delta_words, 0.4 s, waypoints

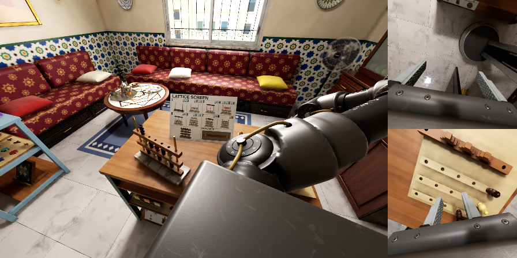R 390 529 437, -6 99 14, 93 0 37, 42. L -329 363 -8, 0 100 0, 96 0 -27, 110. Base. Head -62 40. Camera 1442, 0 64 77, 100 0 0

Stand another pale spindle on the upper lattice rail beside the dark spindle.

R right 49 down 35 near 26 tipnear 1 L left 1 B500500500 E500500
